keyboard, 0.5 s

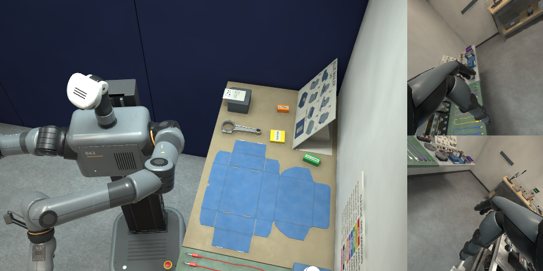R -824 1243 615, 0 100 0, 5 0 -100, 96, tips 17 -13 122, 29 106 123, 6 107 125, -18 107 121. L -458 1099 418, 0 100 0, -5 0 100, 96, tips 17 13 122, 29 -106 123, 6 -107 125, -18 -107 121. Base. Camera 2406, -2 77 64, 100 2 0

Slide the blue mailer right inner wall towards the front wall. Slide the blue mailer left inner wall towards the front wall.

R> d1 s1 L> d2 B -23 -2 10.8
